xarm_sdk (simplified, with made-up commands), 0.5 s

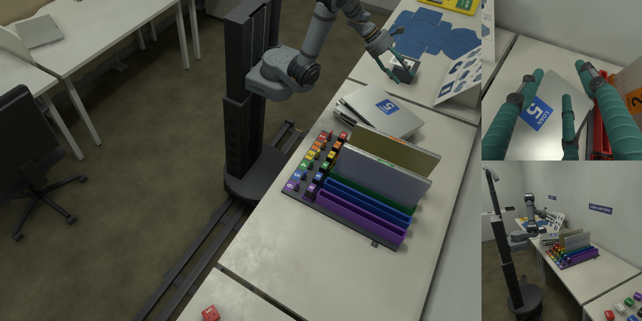R 546 180 302, 83 1 -56, 48 -51 71, 60. Base. Camera 589 -1125 1192, -33 51 -79, 84 54 0
arm.set_servo_cartesian([546.1, 180.0, 302.2, 127.9, -25.1, 72.3])
arm.set_gripper_position(397)
base.move(0.0, 0.0, 0.0)

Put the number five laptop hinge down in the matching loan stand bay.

arm.set_servo_cartesian([545.7, 175.6, 295.0, 129.1, -20.1, 70.0])
base.move(0.0, 0.4, 0.0)
